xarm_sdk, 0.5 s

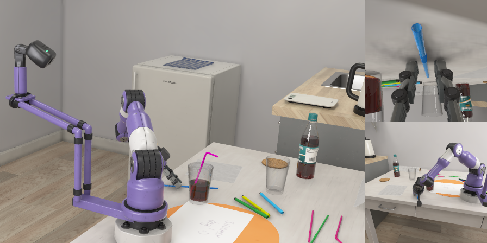R 367 73 16, 29 -63 -72, 91 42 0, 20. Camera -1117 -572 675, 88 38 -27, 41 -91 7
arm.set_servo_cartesian([367.5, 72.9, 16.3, -179.7, 43.9, 115.1])
arm.set_gripper_position(206)

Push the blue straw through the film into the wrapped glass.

arm.set_servo_cartesian([367.4, 73.1, 15.3, -179.8, 44.1, 115.0])
arm.set_gripper_position(103)
